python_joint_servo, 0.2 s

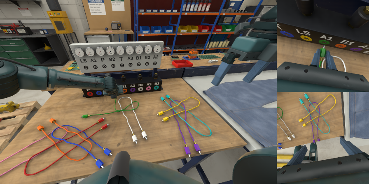R joints -3 115 31 113 -56 102 -145, 324 -355 296, 0 0 -100, 0 -100 0, 110. L joints 103 16 -123 87 62 -51 88, 610 67 43, 61 -1 -80, 0 -100 1, 18. Torso joints 336. Base. Camera 114 -13 455, 77 -11 -63, -15 -99 0
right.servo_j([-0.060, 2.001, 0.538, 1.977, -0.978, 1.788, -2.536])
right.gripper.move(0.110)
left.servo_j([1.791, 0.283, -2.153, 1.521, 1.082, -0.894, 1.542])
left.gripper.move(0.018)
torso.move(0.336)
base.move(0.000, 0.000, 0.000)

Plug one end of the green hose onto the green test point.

right.servo_j([-0.059, 1.999, 0.537, 1.978, -0.980, 1.788, -2.536])
left.servo_j([1.793, 0.268, -2.170, 1.478, 1.108, -0.867, 1.517])
left.gripper.move(0.000)
